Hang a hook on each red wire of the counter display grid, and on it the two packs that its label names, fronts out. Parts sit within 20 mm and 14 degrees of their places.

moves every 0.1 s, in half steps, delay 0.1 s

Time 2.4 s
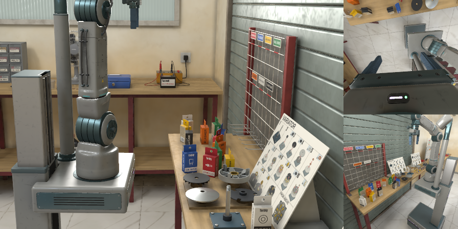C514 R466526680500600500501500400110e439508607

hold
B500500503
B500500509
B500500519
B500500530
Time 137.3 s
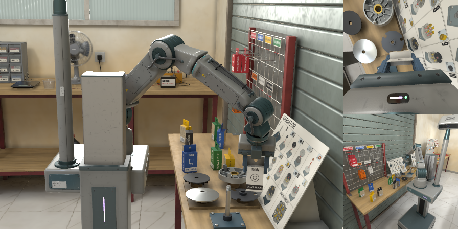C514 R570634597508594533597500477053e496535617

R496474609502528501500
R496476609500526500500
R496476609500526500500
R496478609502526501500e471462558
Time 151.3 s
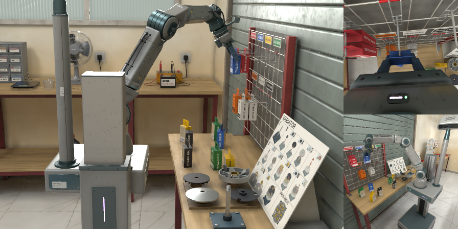C514 R576564756552585503507499400053e493524685

R537508502
R545504503
R549502505
R549500505
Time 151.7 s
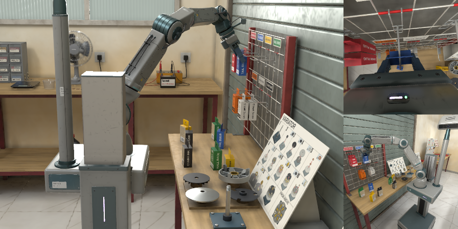C514 R584566757552586503507499400053e499529688

R541502504
R529506502
R515504501
R504500499
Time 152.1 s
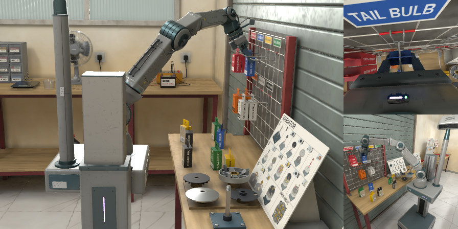C514 R592567757551586503507499400053e504534692

hold
R500498500
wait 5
R499498502
hold
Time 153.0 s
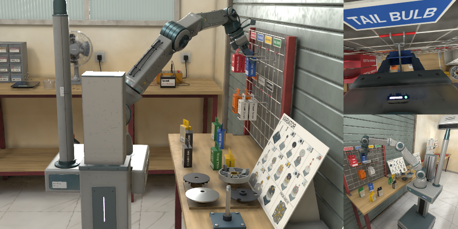C514 R592567757552585503507499400053e503534692

hold
hold
R500500500500500500533
hold
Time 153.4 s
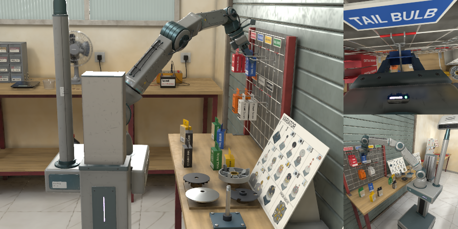C514 R592566758552585503507499400057e504534692

hold
hold
hold
hold
R486498497
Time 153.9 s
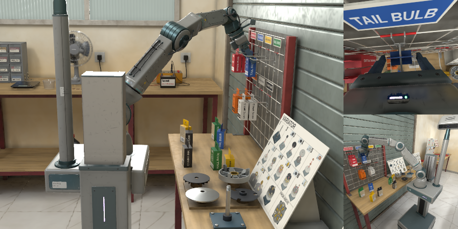C514 R592566758552585503507499400086e504534692

R470496496
R446492496e469466474
R434494496e461460472
R436504496e461464473
